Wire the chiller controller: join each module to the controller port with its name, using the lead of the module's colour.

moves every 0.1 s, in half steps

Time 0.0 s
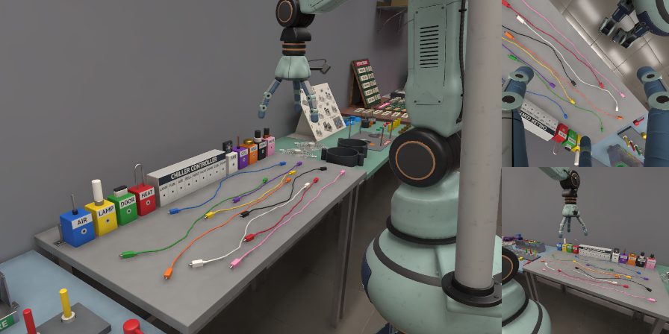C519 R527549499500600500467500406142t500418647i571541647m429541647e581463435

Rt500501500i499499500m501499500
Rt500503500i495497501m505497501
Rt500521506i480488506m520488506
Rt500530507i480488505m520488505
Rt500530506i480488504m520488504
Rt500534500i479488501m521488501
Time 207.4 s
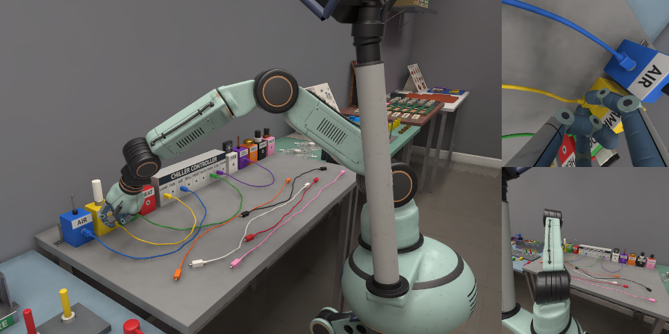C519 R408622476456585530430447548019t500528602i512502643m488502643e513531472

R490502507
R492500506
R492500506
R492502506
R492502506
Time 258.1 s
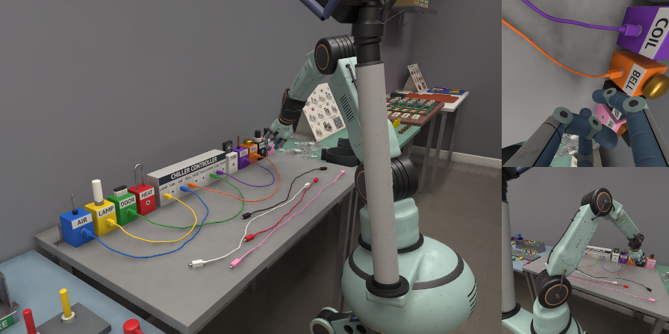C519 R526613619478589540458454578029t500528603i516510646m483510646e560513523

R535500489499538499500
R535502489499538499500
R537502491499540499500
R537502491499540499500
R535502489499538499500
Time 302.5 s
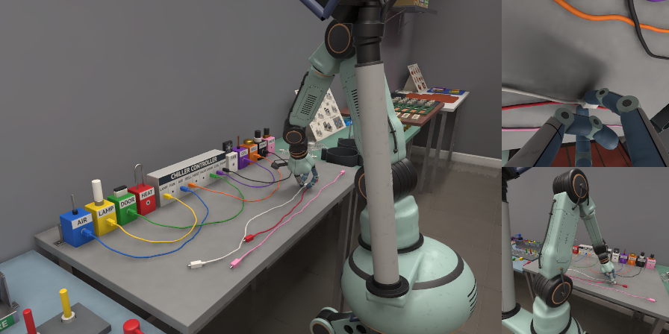C519 R549629561523591535550458576019t500529602i511501643m488502644e563500496

R485456507503480500500
R476456513503470500500
R467462521501464499500
R461470527501462499500
R456480530503462500500
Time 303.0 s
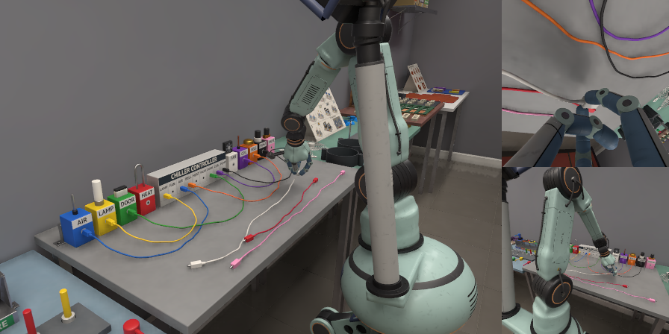C519 R542617566513590541527457586019t500529602i511501643m488502644e568498490

R456486532503462500500
R454490534501462501500
R454492534501462501500
R454494531503462500500
R454496531503464500500
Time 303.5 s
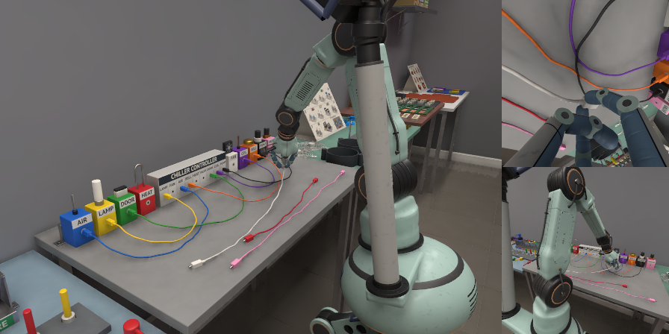C519 R529615575497589545495455589019t500529602i511501643m488502644e565499493

R454496531503464500500
R451496531501462501500
R450496530501462501500
R448494525501462501500
R448494520503462503500
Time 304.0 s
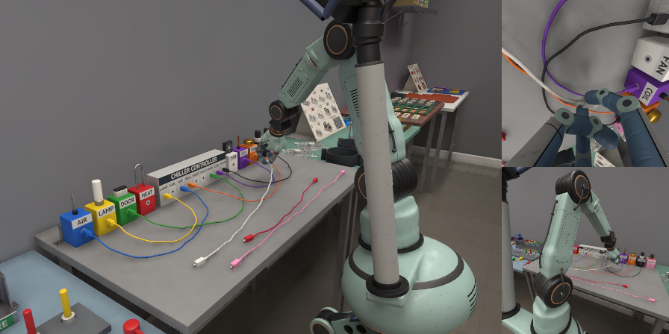C519 R517614582484589543469454583019t500529602i511501643m488502644e562502500

R445494517504460501500
R445494509503460500500
R444496504501462501500
R444506504501462501500
R445516509501462501500
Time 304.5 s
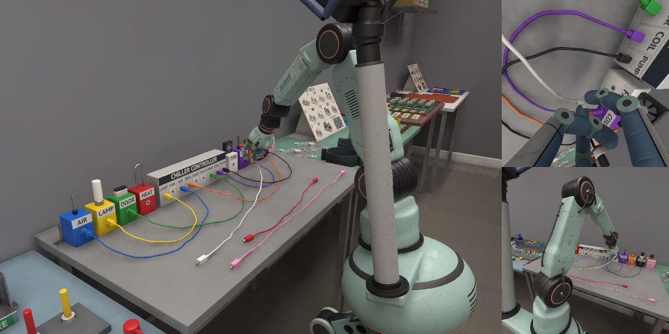C519 R501613585468588536442452566019t500529602i511501643m488502644e558505505

R452530515500470503500
R461538518500478503500
R475532515
R487520507
R494508503
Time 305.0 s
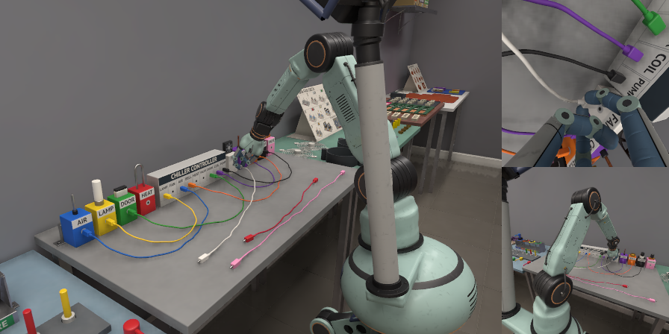C519 R491621589461587529431451553019t500529602i511501643m488502644e552511514

hold
hold
hold
R505500510501502499500
R506500520500504497500
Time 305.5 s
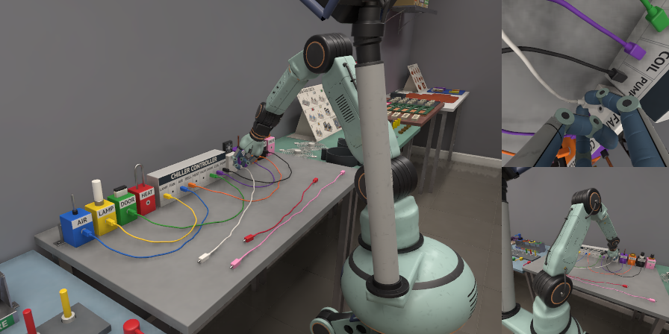C519 R491621590462587530431451554019t500529602i511501643m488502644e552511514

R505500524500506497500
R502500521500506497500
R498502514
R492500509
R492500506
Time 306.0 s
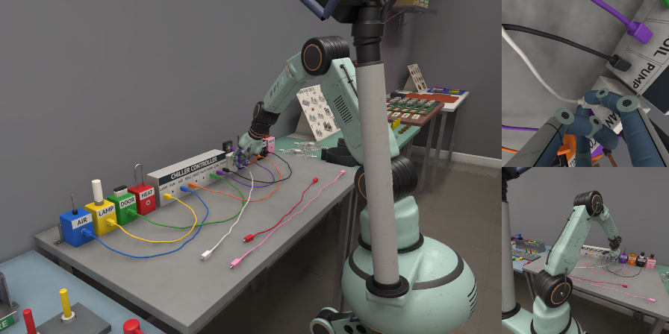C519 R491621595464588531432453556019t500529602i511501643m488502644e550513517

R492500506
R492500506
R492502503
R492502503
R492502506
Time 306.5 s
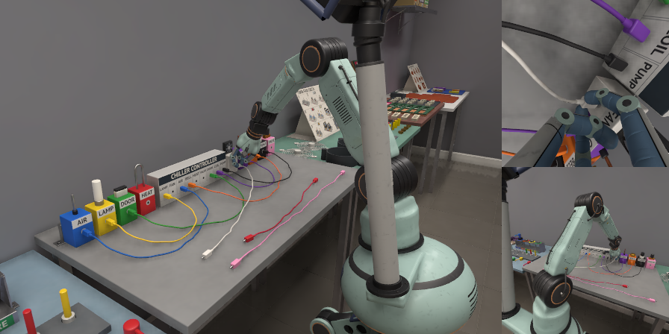C519 R489621596464588531432453556019t500529602i511501643m488501643e549514518

hold
R497500503
R499498501
R500500500
R500500500
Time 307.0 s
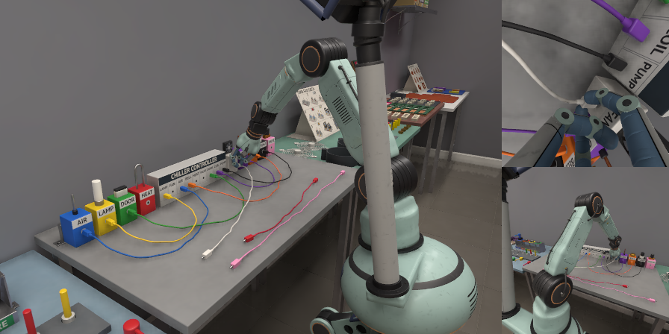C519 R489621596464588531432453556019t500529602i511501643m488501643e549514518

hold
hold
Ri508505499m492505499
hold
Ri508505499m492505499
Rt500499499i509505499m491505500
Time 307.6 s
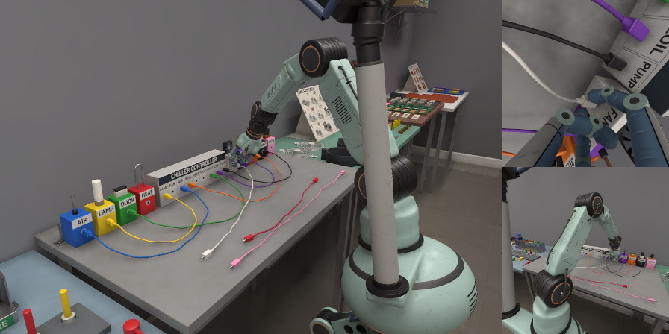C519 R489621596464588531432453556028t500529602i517505642m482505642e549514518

Ri503504502m498504502
Ri499503504m502503504
Ri495501503m506501503
Ri496501503m504501502
Rm503500501
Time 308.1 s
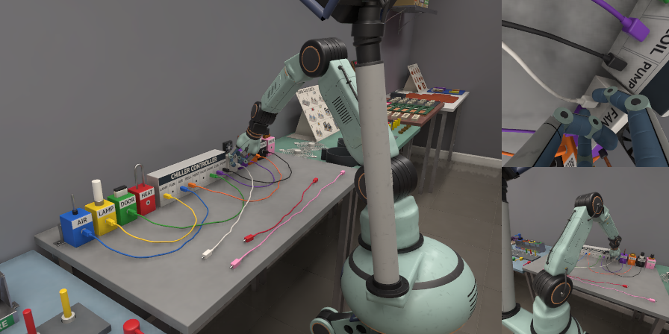C519 R489621596464588531432453556029t500528601i518509645m482509646e549514518

Rt500501501
hold
hold
R508502494499496501500
R518504490499490501500
R522504485500488500500
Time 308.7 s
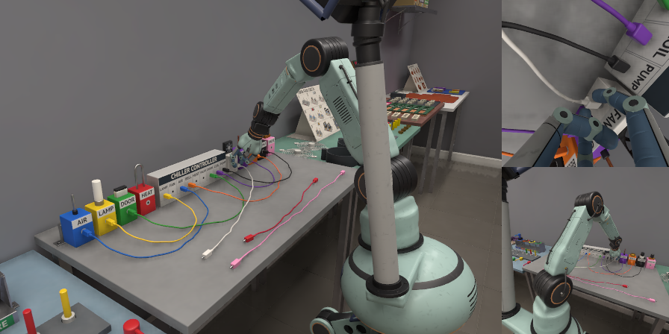C519 R490622594462588529431453554029t500529602i517509646m483509646e550514517

R521504487500488500500
R513502493
hold
hold
hold
Ri491496500m508496500
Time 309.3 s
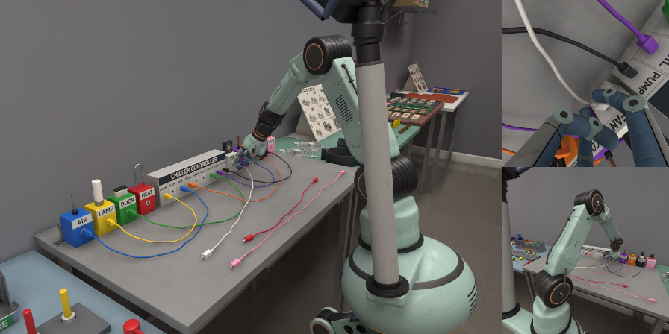C519 R493622593461588527428452550029t500529602i517509646m483509646e552513517

hold
hold
hold
hold
Ri498498500m502499500
Ri497498500m503498500
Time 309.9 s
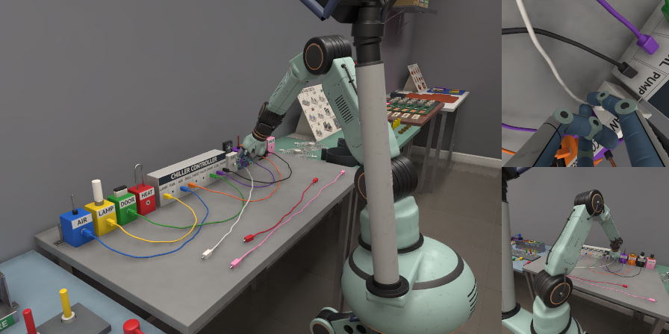C519 R493622593461588527428453550018t500529602i509506647m490505647e552513517

Ri496497499m504498499
Rt500500499m505498498
Rt500499498i495497497
Rt500499499i495498496m506499497
Rm506500496
R500500500i496500496
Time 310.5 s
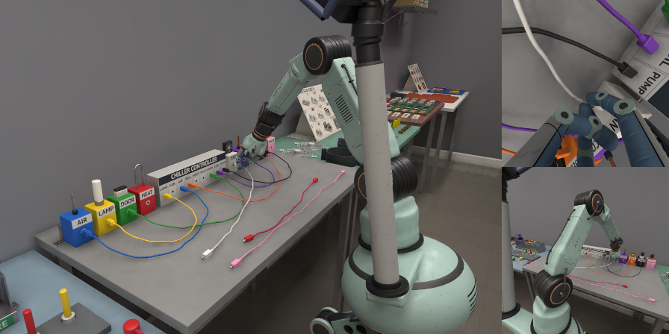C519 R493622593461588527428453550016t500528600i509504647m492504647e552513517

R496500502t500500501i495500496m504501496
R490498505
R487498507
R489498509
R492500506
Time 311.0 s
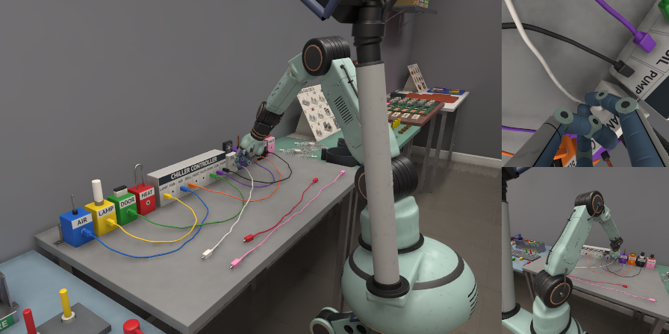C519 R491622594461588527428453550014t500528602i509503644m492502643e551513518

Rt500500499i498503503m502504503
Ri494504502m506506502
Ri492505501m508508502
Ri489504499m511507499
Ri482497489m519499489
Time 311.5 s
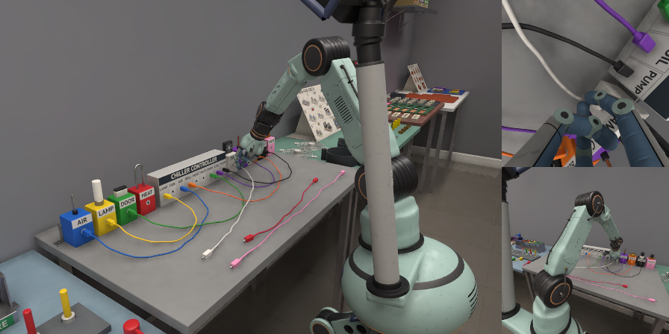C519 R491622593461588527428453550013t500528601i509502647m493501646e551513518

Rt500500501m518499489
Rm516500490
Rt500501502i483499491
Rm515502492
hold
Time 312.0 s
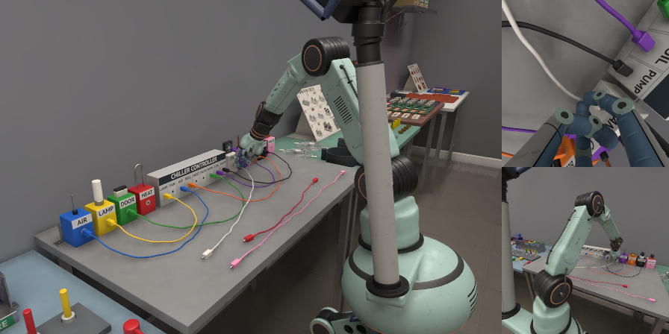C519 R491622594461588527428453550013t500528603i508501646m494499644e551514518

hold
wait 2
R499500507
R499500513
R495500514
R488500513500500500500
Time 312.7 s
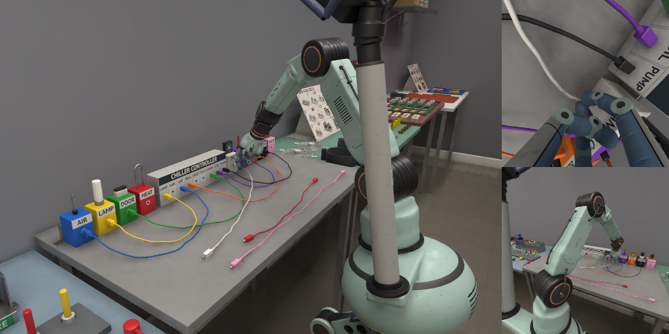C519 R491622595461588526427453550013t500529603i507497644m493498644e551514519

R482498513
R479498513i485504494
R483500512i486506495m515507495
Rt500499499i486507496m515508495
Rt500499498m514509496
Ri487508496
hold
R496504504
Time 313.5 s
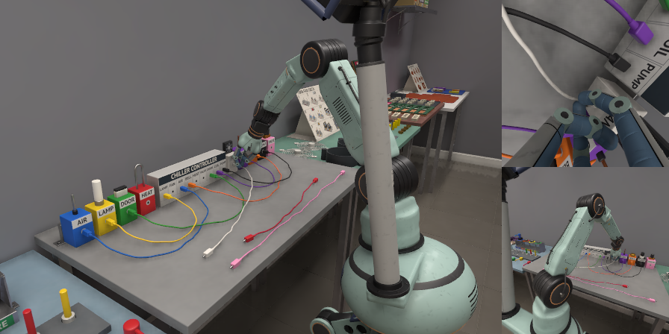C519 R489622596461588526427453550015t500528601i507494643m493494643e550515520

R503502500
R508502497
R511502494
hold
R503500500
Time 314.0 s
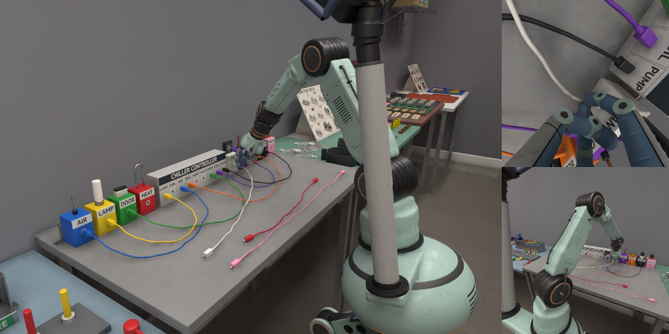C519 R491622595461588526428453550012t500528601i508502645m493502645e551514518

hold
Rt500500499
Ri504503499m495504499
Ri508505500m492505500
Rt500500501m491504500
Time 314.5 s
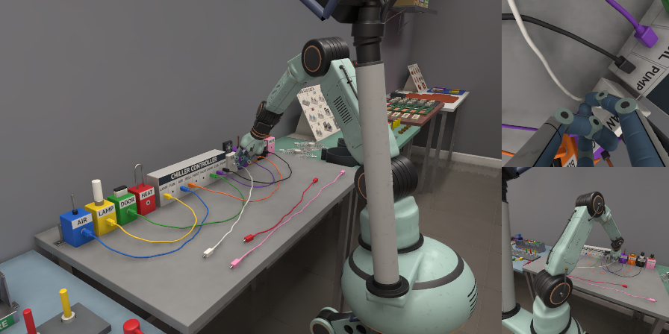C519 R492622595461588527428453550016t500528600i510504644m492505644e551514518

Ri508505499m491504499
Rt500500502i508505499m494503501
Rt500501502i508505500m498502501
Ri502502502
Ri498500502m501500501
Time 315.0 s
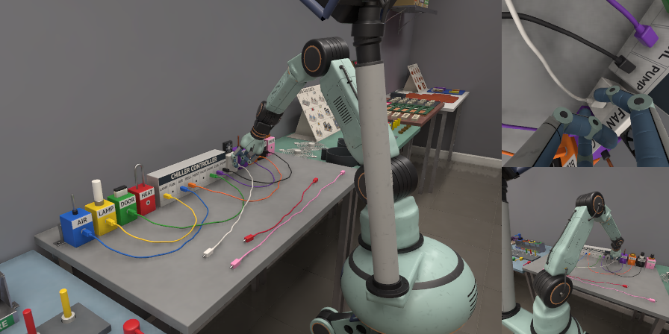C519 R491622595461588527428453550031t500528603i521510645m483509645e551514518

Ri496499502
Rm500500501
hold
hold
R504482496500498500500
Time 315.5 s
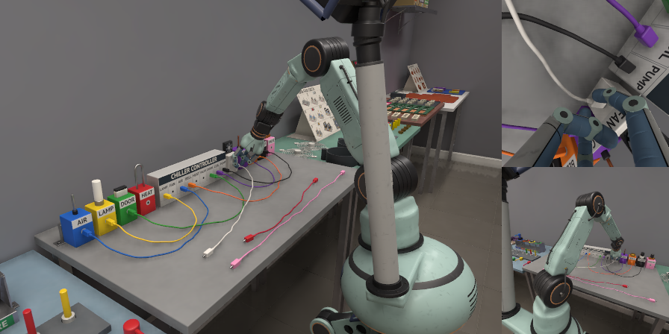C519 R491622595461588527428453550029t500529603i517509647m483509646e551514518

R508466488500494500500
R507456460500486500500
R504456429500476500500
R497472410499468499500
R492490401499464499500
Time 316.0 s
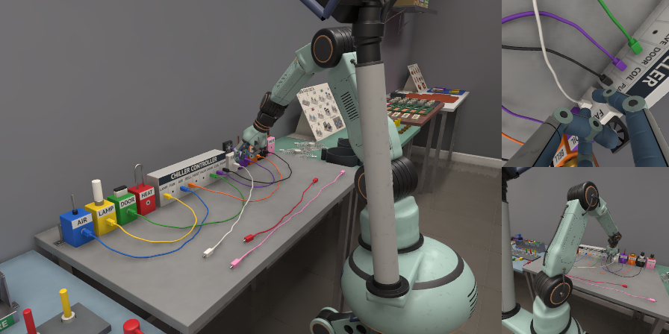C519 R492612581457588520420453537029t500529603i517509647m483509646e556507508

R487500397499464499500
R486502396499464499500
R486502399499464499500
R485502400499464499500
R484502397499464499500
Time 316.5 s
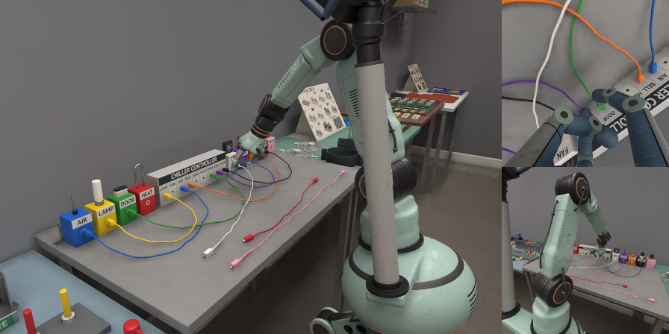C519 R489613553454589505412454509029t500529603i517509647m483509646e560502498

R486502399499464499500
R486502399499464499500
R485500400499464499500
R484502397499464499500
R483502399499464499500
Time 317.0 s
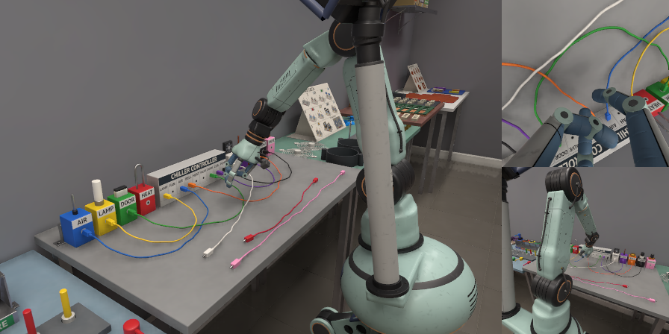C519 R484613525456589490413455479029t500529603i517509647m483509646e563499491

R483502399499464499500
R483500399500464500500
R484500397500464500500
R483500399499464499500
R482502397499464499500
